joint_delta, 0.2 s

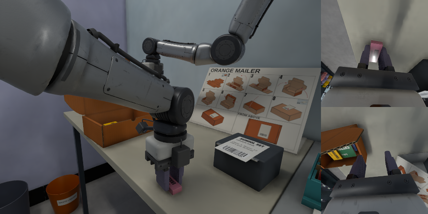R joints 19 0 -14 82 4 -100 12, 511 -148 180, 1 0 -100, 3 -100 0, 50. L joints 8 34 -85 101 11 -68 70, 135 129 17, 0 0 -100, -20 -98 0, 25. Torso joints 588. Base. Camera -85 368 260, 70 -67 -23, -69 -72 1

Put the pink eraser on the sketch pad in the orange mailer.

L501503501507502496499498 B500500500
